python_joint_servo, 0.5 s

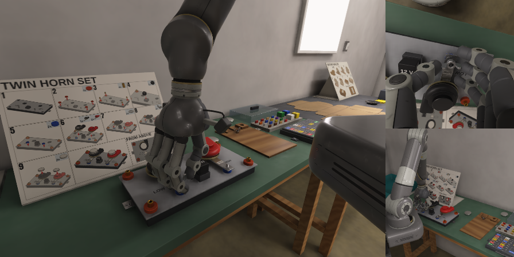R joints -29 28 32 129 -31 31 -60, 266 365 74, -4 7 -100, -65 76 8, 34, tips 0 -26 176, 30 21 177, 0 31 179, -30 20 177. Torso joints 758. Camera -110 383 327, 93 -11 -36, -11 -99 0
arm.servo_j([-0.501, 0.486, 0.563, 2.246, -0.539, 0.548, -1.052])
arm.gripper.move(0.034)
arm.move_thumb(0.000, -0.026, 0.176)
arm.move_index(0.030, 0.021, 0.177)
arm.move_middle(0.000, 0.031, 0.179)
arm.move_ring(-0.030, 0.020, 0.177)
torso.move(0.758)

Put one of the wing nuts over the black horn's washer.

arm.servo_j([-0.569, 0.460, 0.496, 2.262, -0.489, 0.512, -0.828])
arm.gripper.move(0.026)
arm.move_thumb(0.000, -0.025, 0.176)
arm.move_index(0.030, 0.020, 0.177)
arm.move_middle(0.000, 0.027, 0.179)
arm.move_ring(-0.030, 0.019, 0.177)
